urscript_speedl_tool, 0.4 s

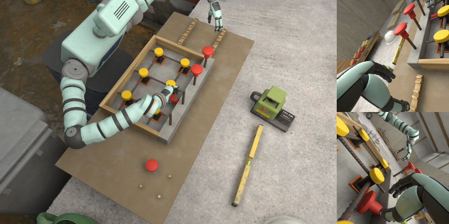R 19 925 574, 34 92 22, 49 -37 79, 35, tips 13 15 104, 17 63 106, 3 63 106. L 224 854 946, 0 100 0, -45 0 89, 54, tips 13 -6 104, 17 -73 105, 4 -73 105. Base. Camera 1217, 0 88 47, 100 0 0

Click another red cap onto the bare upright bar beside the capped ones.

speedl(in_tool([0.004, -0.013, 0.021, -0.08, 0.08, -0.19]), a=5) # right
rq_move(144) # right
set_thumb([0.000, 0.000, 0.000]) # right
set_index([0.000, 0.000, 0.000]) # right
set_middle([0.000, 0.000, 0.000]) # right
speedl(in_tool([0.000, 0.000, 0.000, 0.00, 0.00, 0.00]), a=5) # left
rq_move(83) # left
set_thumb([0.000, 0.000, 0.000]) # left
set_index([0.000, 0.000, 0.000]) # left
set_middle([0.000, 0.000, 0.000]) # left
set_base([0.000, 0.000, 0.000])
